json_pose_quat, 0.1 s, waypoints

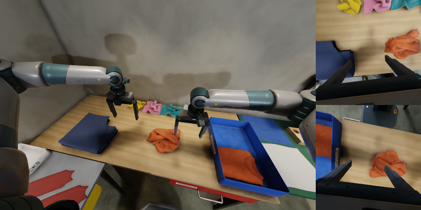R 513 -97 151, 0 0 -100, 0 100 0, 128. L 540 278 206, 0 0 -100, 0 -100 0, 128. Base. Camera 140 15 673, 75 12 -65, 16 -99 0
{"right": {"position": [0.513, -0.097, 0.151], "rotation": [0.001, 0.000, -1.000, 0.001], "gripper": 0.128}, "left": {"position": [0.540, 0.278, 0.206], "rotation": [0.001, 1.000, 0.000, -0.001], "gripper": 0.128}, "base": [0.000, 0.000, 0.000]}

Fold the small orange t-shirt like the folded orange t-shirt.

{"right": {"position": [0.515, -0.097, 0.151], "rotation": [0.002, -0.061, -0.998, 0.001], "gripper": 0.119}, "left": {"position": [0.540, 0.276, 0.204], "rotation": [0.001, 0.998, 0.066, -0.002], "gripper": 0.115}}
